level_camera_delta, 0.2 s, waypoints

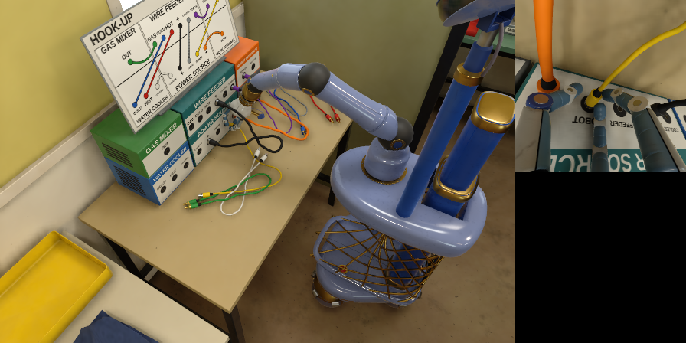R -156 1042 1142, -49 87 7, -55 -24 -80, 25, tips 0 -37 149, 12 4 148, -10 5 145. Base. Camera 1911, -3 76 64, 100 4 0

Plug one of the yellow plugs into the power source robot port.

R507489496500501499510t500500500i501498500m483499503 B500500500
